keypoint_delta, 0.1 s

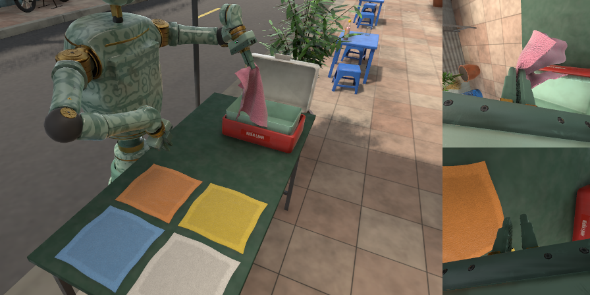R -200 707 979, 20 88 43, 37 -48 80, 15. L 127 432 1145, 41 82 -40, -58 58 58, 3. Base. Camera 854, 1 59 81, 100 -2 0

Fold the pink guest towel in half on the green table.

R500500500 L524495517508498504504504511 B500500500
